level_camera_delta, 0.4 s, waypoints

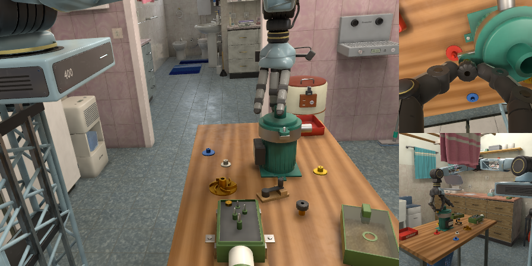R 214 300 909, 0 100 0, -38 0 -93, 22, tips 0 -21 176, 30 126 156, 0 24 181, -30 126 156. Base. Camera 488, -3 39 92, 100 7 0

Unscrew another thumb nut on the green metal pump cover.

R499500498500503500502t500499500i500500500m500501500r500500500 B500500500
